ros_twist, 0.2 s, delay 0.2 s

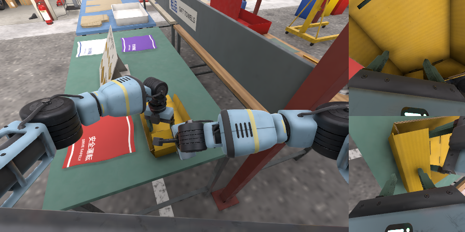R 467 9 875, 46 19 -87, 81 32 49, 57. L 547 80 839, -18 -7 -98, -28 -95 12, 91. Base. Camera 142 4 1395, 67 3 -75, 5 -100 0

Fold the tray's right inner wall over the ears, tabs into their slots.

right_twist: {linear: {x: 0.004, y: 0.005, z: -0.010}, angular: {x: 0.00, y: 0.00, z: 0.00}}
right_gripper: {position: 0.057}
left_twist: {linear: {x: 0.002, y: 0.001, z: -0.003}, angular: {x: 0.00, y: 0.00, z: 0.00}}
left_gripper: {position: 0.092}
cmd_vel: {linear: {x: 0.000, y: 0.000}, angular: {z: 0.00}}
